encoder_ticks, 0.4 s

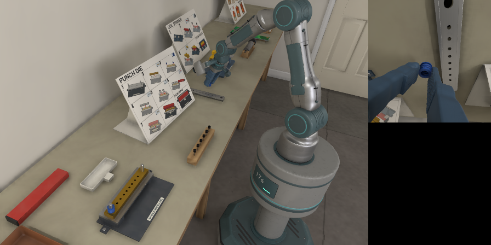R joints 80 21 113 3 24 -7, 136 -562 58, 9 -35 -93, 97 24 0, 19. Torso joints 36. Base. Camera 940 583 820, -41 -69 -60, -88 47 6
2957,2292,3335,2087,2320,1969,19,36,0,0,2048

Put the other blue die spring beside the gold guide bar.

2829,2207,3435,2081,2311,1982,0,36,0,0,2048
